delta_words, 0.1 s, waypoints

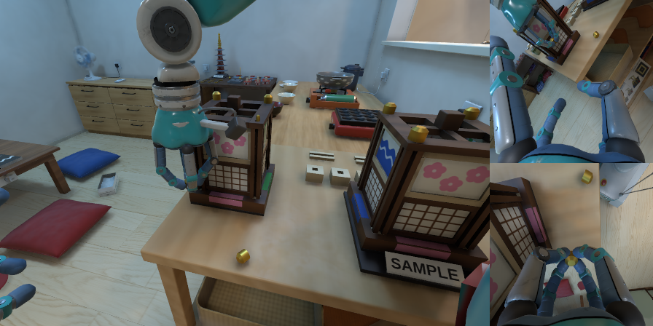R -90 208 300, 0 100 0, -94 0 -35, 11, tips 0 -12 122, 12 0 123, 0 13 122, -13 0 122. L -232 213 131, 59 36 72, 77 0 -64, 28, tips 0 21 123, 95 0 110, 0 -21 123, -92 0 112. Base. Head -41 30. Camera 313, 0 50 87, 100 0 0

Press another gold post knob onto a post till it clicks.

R up 63 away 7 tipaway 0 close 11t500513493i479500487m500481488r521500487 L right 70 down 36 away 1 tipaway 5 cw 7 tipright 5 close 1i502500498m500500500r497500497 E503500
